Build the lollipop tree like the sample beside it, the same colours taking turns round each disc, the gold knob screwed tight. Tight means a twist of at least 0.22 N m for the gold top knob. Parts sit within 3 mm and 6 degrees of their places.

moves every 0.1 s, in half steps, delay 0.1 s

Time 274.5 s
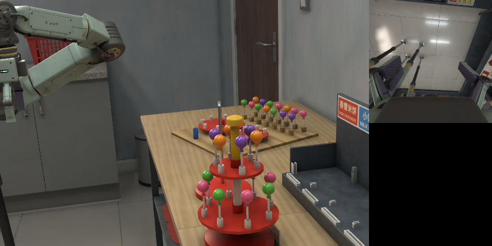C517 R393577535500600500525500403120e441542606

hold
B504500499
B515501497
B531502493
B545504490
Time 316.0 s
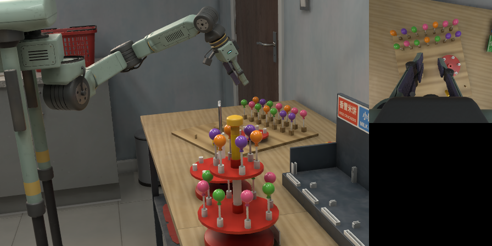C517 R546588670546587517535500406034e442567697

R536534602502486500500
R535542594502486500500e510526498
R528552577502488498500
R523564555500492498500
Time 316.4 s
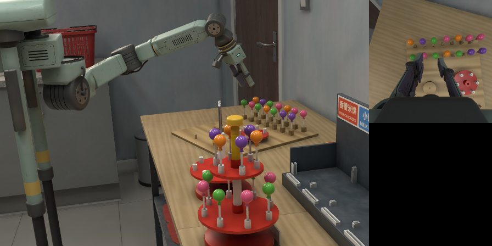C517 R554595692544587522544500410034e443570697

R512558528500496500500
R503546508502498500500
R502526498
hold
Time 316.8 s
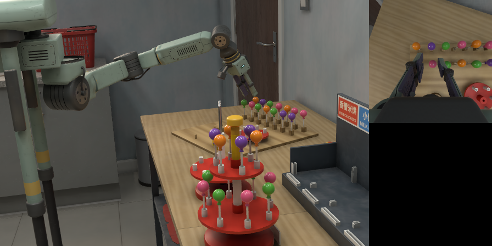C517 R557607699543587524548500412034e444576698

hold
hold
R501510494
R502522490500500498500
R503532491
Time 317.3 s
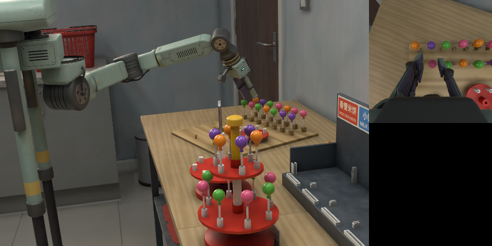C517 R557608699543587524548500412034e443577698

R501534496
R500532498
R500528500
R500516500
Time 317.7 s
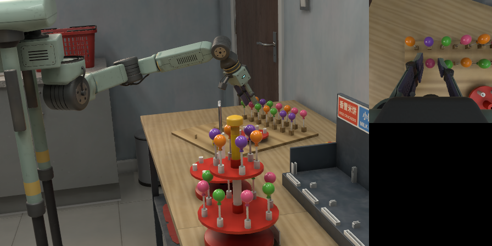C517 R557616698544587524548500412034e443581698

hold
hold
hold
R500500500500500500485
hold
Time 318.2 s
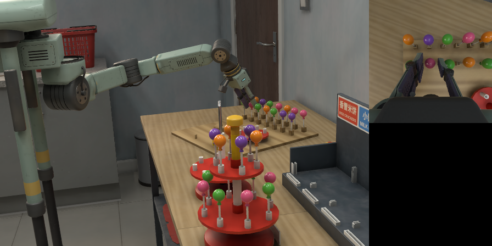C517 R557618698544587524548500412034e443582698

hold
hold
hold
hold
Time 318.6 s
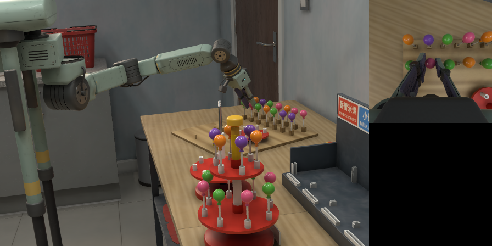C517 R557618698544587524548500412023e443582698

R500488500500500500495
R500470500
R499446496
R498430490e511468494
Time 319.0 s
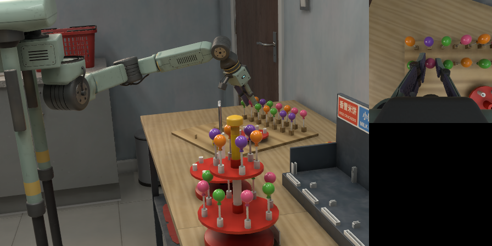C517 R557614698544587524548500412022e443580698

R496420474
R492420449500502500500
R489420427
R487430415500502502500
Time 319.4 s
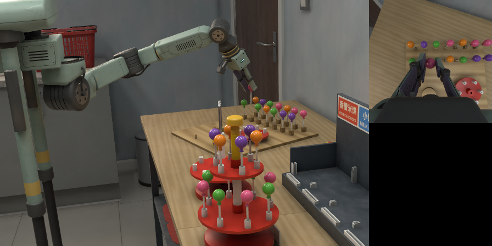C517 R556598690544586524547500412022e444572697

R488438409
R487448405500502500500e522470483
R485454403498504500500e527476480
R485458399
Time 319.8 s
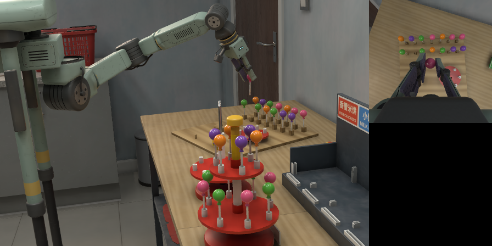C517 R553586673545586524547500411022e448564693

R487462399500504500500
R486464397
R484466397500502500500
R484468393498504500500
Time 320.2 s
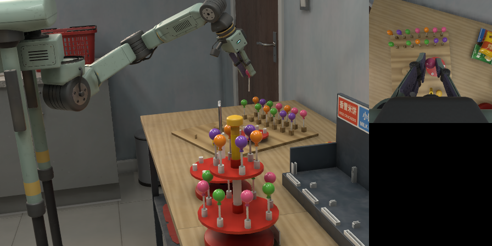C517 R550577649545586522544500410022e454557688

R484472393e542474457
R486474393e543476453
R486478395500504502500e543476449
R484480393
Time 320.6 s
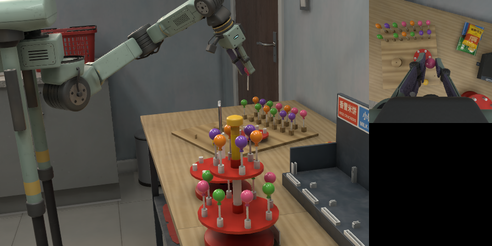C517 R546571626546586521543500410022e463551679

R484482393500504500500
R483484389
R484488393
R485488391498504500500
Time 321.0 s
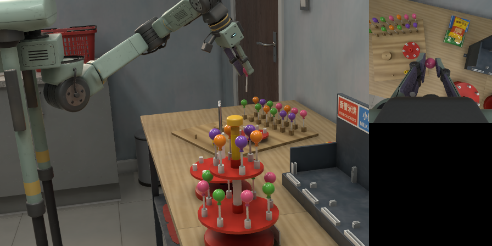C517 R543567604546587520540500409022e471545667

R486492393e537488427
R483496391500504500500
R483502389
R483504389500504500500
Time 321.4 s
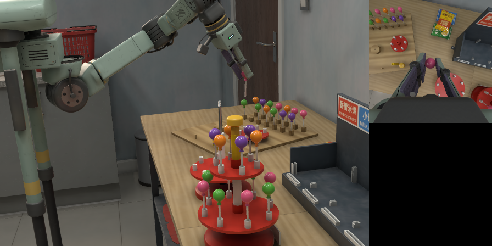C517 R540566581546587520538501408022e479541651

R484508393
R484514393498504498500
R486522393e521510416
R486532397500504500500
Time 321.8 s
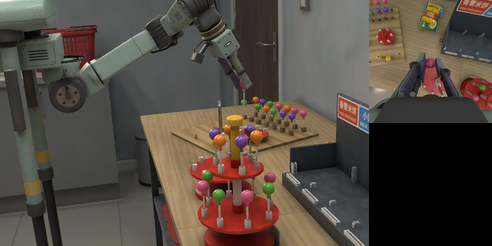C517 R536568558547587518537500407022e484539633

R485546399
R486560409
R489574431498502498500
R493584455
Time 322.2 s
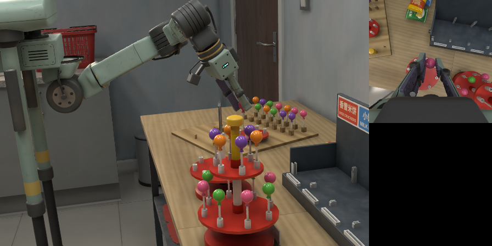C517 R533578538546587518535501406022e487543615

R496580474
R498560490
R500538498
hold
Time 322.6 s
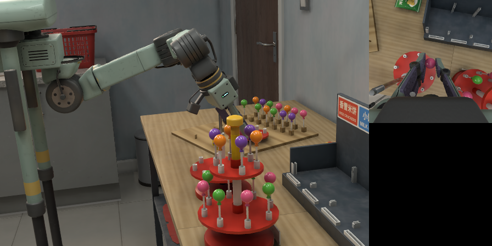C517 R532594533547586517535500406022e490550611

R500502502
R498500500500502500500
R500500500
hold
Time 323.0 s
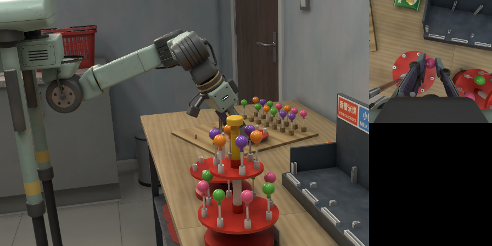C517 R532595533547587517534500406022e490551612

R500506500
R500516500497500496500
R500526500497500494500
R502530502
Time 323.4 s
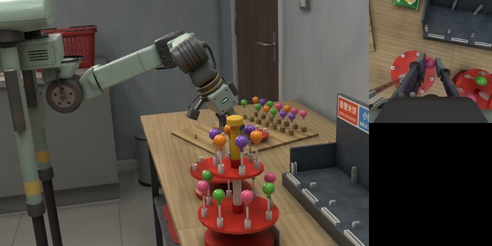C517 R532597533549586516534498406022e490551612

R500530500e507520503
R500526500
R500520500
hold
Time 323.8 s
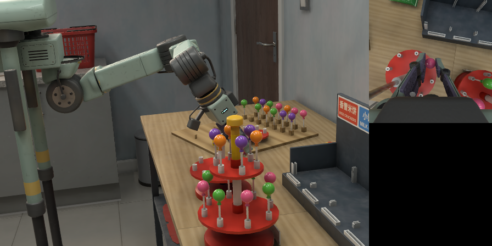C517 R533603533549586516534498406022e492555613

hold
hold
R500500500500500500515
hold
hold
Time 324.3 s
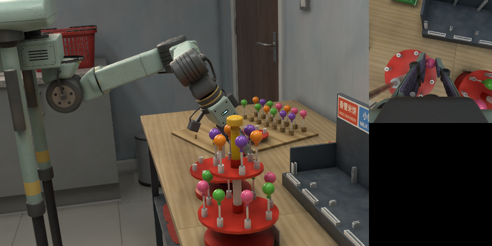C517 R533603533549586516534498406023e492555613

hold
hold
hold
R500488498
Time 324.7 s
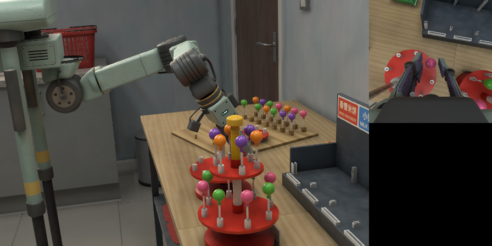C517 R533603533549586516534498406038e492555613

R500466498
R501436504
R504410512
R510400525
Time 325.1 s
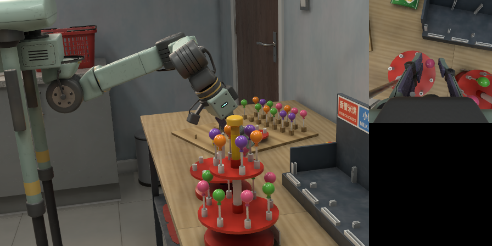C517 R533596533549586516534498406038e491552613

R517398542
R522410565e485466545
R527428581
R528446593
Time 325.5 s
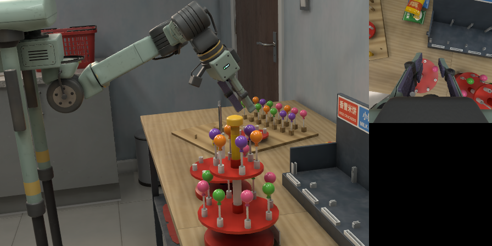C517 R536575542549586515534498406038e487542619

R530458603
R529470607
R527480611
R525488613502498502500e478508582
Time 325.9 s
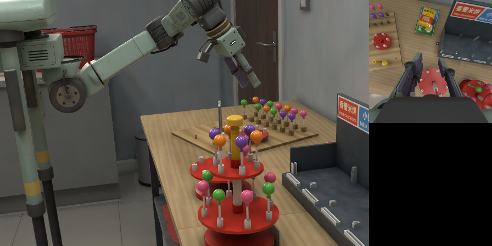C517 R542566562549586515534497406038e483539635

R524496614e478516580
R523502612
R521506610
R520510614
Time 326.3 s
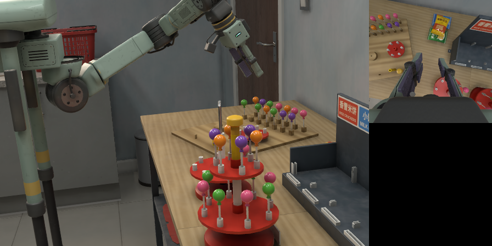C517 R547565586549586516534498406037e478542652

R517514613
R516516615
R513518611e463530564
R511522612e463534562
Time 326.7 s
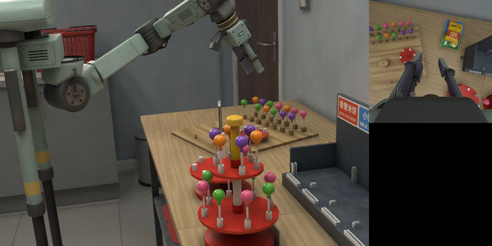C517 R550567610549586516534498406038e470546668

R511524610500500502500e460532557
R509526612e458530553
R507528610e457530549
R505530613e457532547
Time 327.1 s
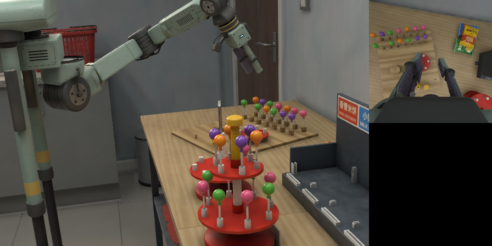C517 R552571631548586516534498406038e462553681

R503532611e456532543
R503534609e457532539
R501536611e461530534
R499536609502498500500e458534533
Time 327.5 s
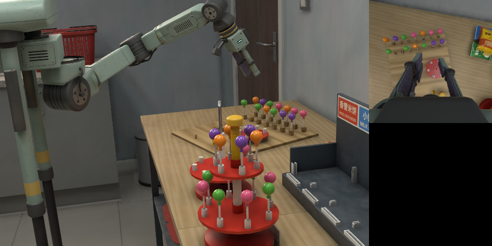C517 R553579657548586516534499406038e452560690

R496540608
R496542606
R494544608
R491546602500500502500
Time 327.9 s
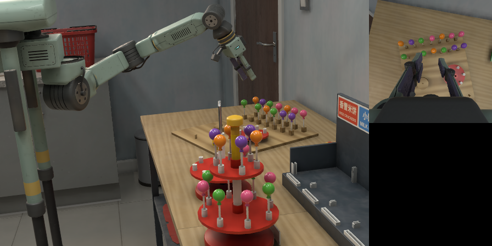C517 R553587680548586517535499406038e444567697

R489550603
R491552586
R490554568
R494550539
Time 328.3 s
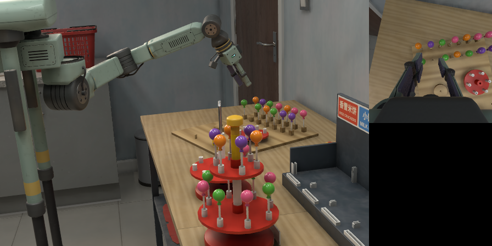C517 R551598701547587517535499406038e437573700

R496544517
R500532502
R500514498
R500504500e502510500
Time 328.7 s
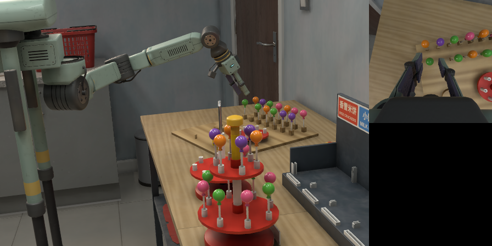C517 R550607706547587517535500406038e435578701

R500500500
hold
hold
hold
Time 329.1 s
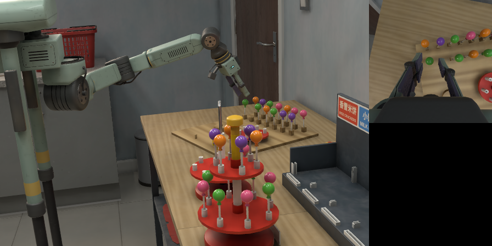C517 R550608706547587517535500406038e435580701

R505512505
R509526509
R509536507
R506538501
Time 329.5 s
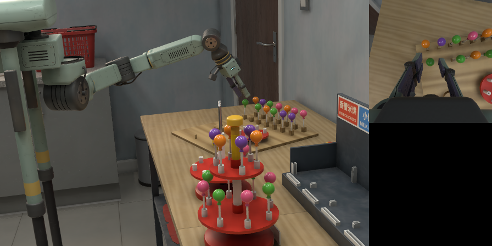C517 R551610707547587517535500406038e435581701

R502536500
R500530500
R498518500
hold
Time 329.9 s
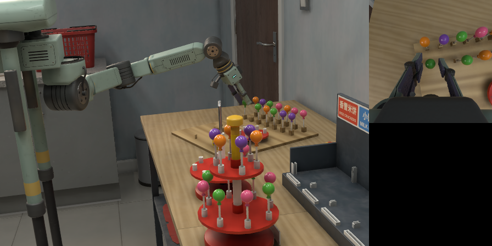C517 R552617708547587517535500406038e435584701

hold
hold
R500500500502500500481
hold
R500500500500500500500
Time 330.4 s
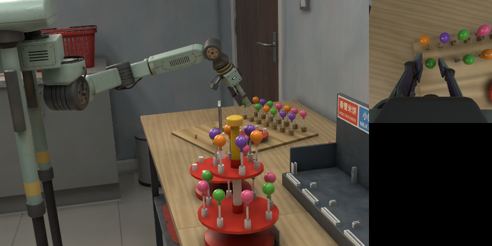C517 R552618708547586518535500406038e435585701

hold
hold
hold
hold
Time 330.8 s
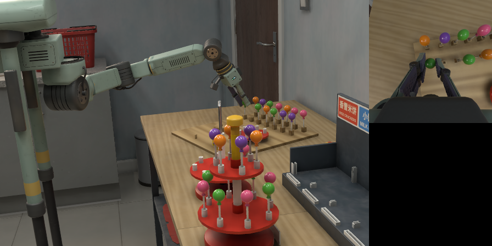C517 R552618708547586518535500406023e435585701

R500500500500500500495
R500488500
R500468500
R501448494500502500500
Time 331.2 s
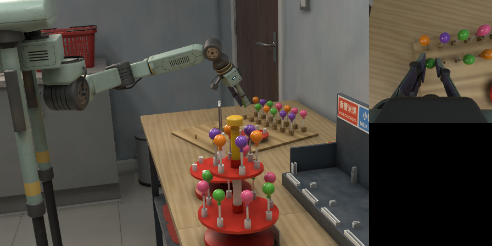C517 R552617708547586518535500406022e435584701

R499434482500504500500
R498432458500510500500
R493436428500516500500e510474497
R492448408500520500500e506484497
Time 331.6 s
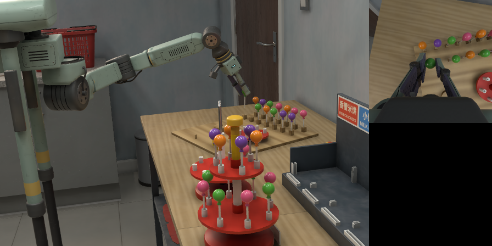C517 R552605703548586516531500405022e436577701

R492456398500524500500e510484497
R492462396500526502500e511486494
R492466392498526502500
R490472392498526500500
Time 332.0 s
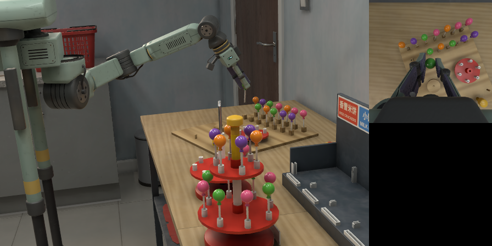C517 R550595683550586509515501401022e438574700

R492472392498526500500
R492476392500526500500
R491478390500526500500
R489480388500526500500
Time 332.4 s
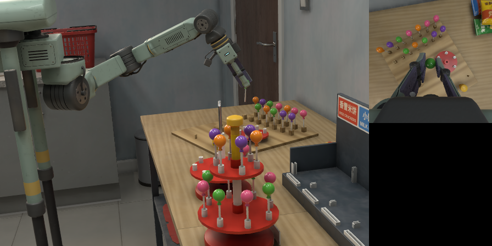C517 R548589663550587500499500400022e442571698

R489480390498526500500
R491484388498526500500e543494475
R491486388500526500500e546498473
R489486390500526500500e544492471
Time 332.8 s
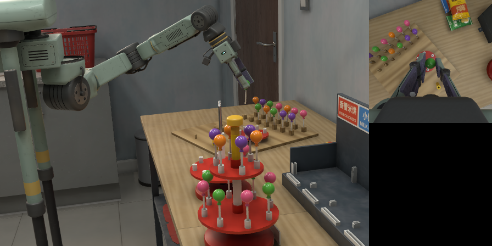C517 R546585636549586489478500402022e450568693

R489486390498526500500
R492488392498526500500
R491490388500528500500
R489492388500528500500
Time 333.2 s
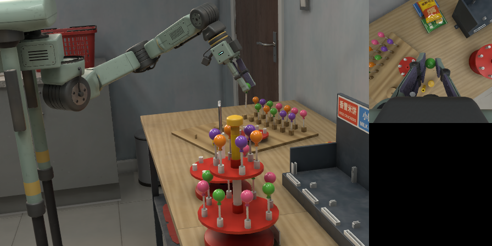C517 R544582613546587480460500408022e460566687

R489494388500526500500
R491496390498526500500
R491498388498526500500
R489502386500526500500
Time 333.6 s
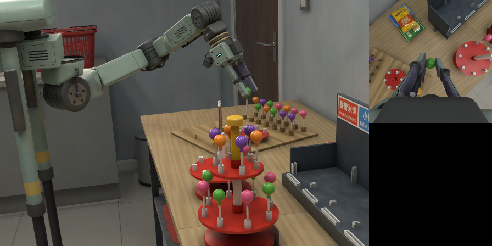C517 R541581590541587472443500418022e470563676

R489506390500526500500e547502438
R489510388500526500500e547508434
R490516392498526498500
R490528398498524498500
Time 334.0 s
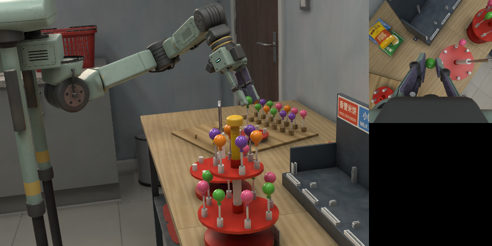C517 R539582566535587465429500430022e480563663

R491544416500520500500
R495552440500514500500
R498548472
R499532494
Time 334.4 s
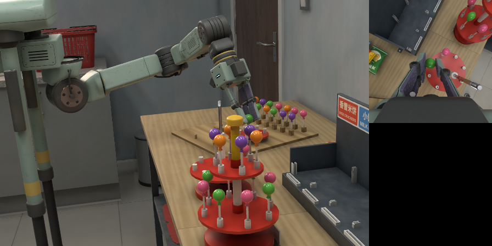C517 R537590548529587460419500441022e487566652

R498516502
hold
hold
hold
hold
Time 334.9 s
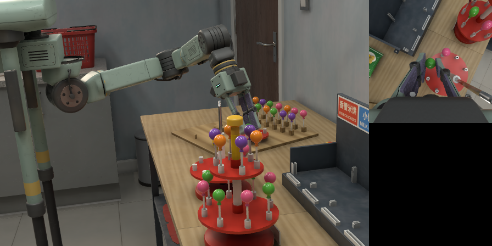C517 R537594547529587460419500442022e487568652

R500510502496500499500
R500520502491502495500
R500528500489502496500
R500530500
R498530500496500499500
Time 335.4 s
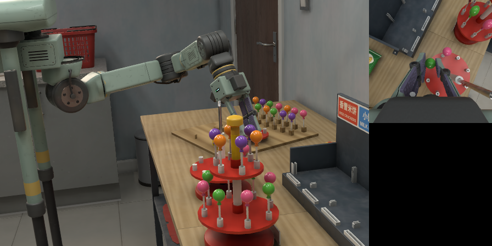C517 R537598547531584455418499442022e486573655

R500528500
R500518500500500500500
hold
hold
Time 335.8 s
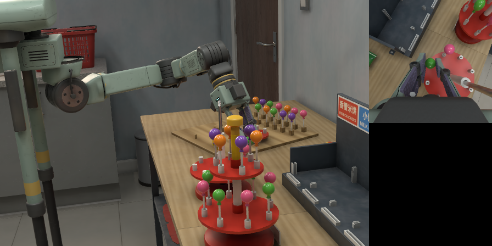C517 R537603547531583454418499442022e486576657

hold
hold
R500500500500500500512
hold
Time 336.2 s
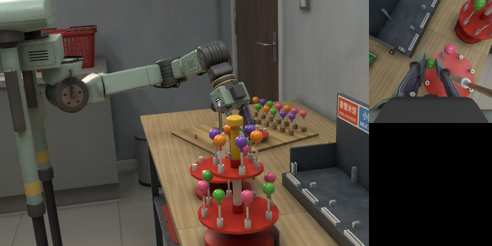C517 R537603547531583454418499442022e486576657

hold
hold
R500488500
R500470500
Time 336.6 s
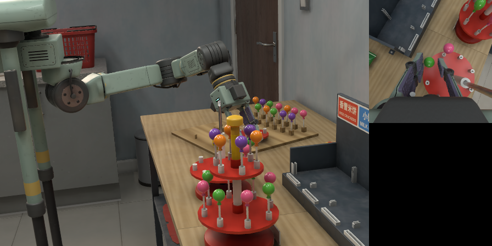C517 R537603547531583454418499442035e486576657

R502456510500496500500
R508452527500492500500
R516456552500484500500
R524464579502474502500e476482540
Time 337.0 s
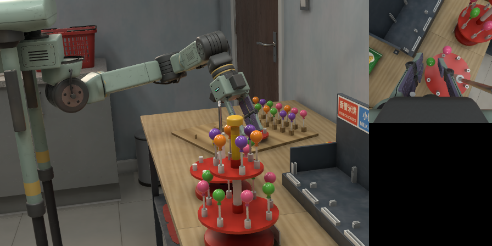C517 R537597549532583455419499441034e485572657

R529472599502468502500e471488547
R532478606502466502500
R533486608502466502500
R533490608502466502500
